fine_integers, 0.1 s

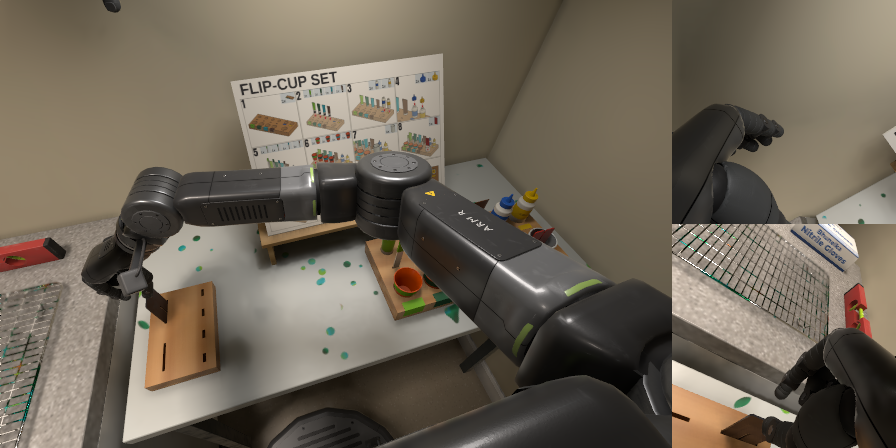R 402 233 135, 0 5 -100, 14 99 5, 8, tips 15 30 125, 16 63 125, 6 44 74, -10 40 66, -21 39 60. L 582 95 513, 0 0 -100, -100 0 0, 96, tips 15 12 123, 21 -106 124, 4 -106 125, -13 -107 122, -28 -104 102. Base. Head -17 50. Camera 71 -20 617, 61 -19 -77, -29 -96 1
40243,23298,13547,-2182,-31325,-863,816,1492,3011,12457,1570,6295,12550,624,4357,7426,-973,4048,6623,-2139,3934,5995,58234,9538,51276,22210,-22190,12,9600,1508,1201,12308,2107,-10567,12423,399,-10620,12530,-1253,-10690,12154,-2812,-10438,10221,0,0,0,-2979,8717

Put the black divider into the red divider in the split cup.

40305,23235,13343,-2070,-31298,-966,805,1517,2996,12445,1569,6327,12533,606,4373,7375,-974,4023,6595,-2095,3933,5925,58246,9369,51284,22211,-22199,-1,9600,1508,1199,12309,2108,-10565,12424,400,-10619,12530,-1252,-10690,12154,-2812,-10438,10221,9,1,2,-2975,8705
